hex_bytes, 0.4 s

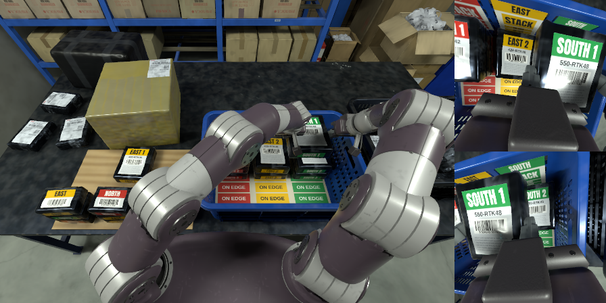R 391 621 507, -16 89 43, 99 14 7, 0. L 224 624 512, 15 89 43, 99 -13 -7, 0. Base. Head 0 55. Camera 898, 0 82 57, 100 0 0

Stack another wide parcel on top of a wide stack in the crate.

7AE85C96E800800800FFF7997D896C80B8057E4FFF800804800800800
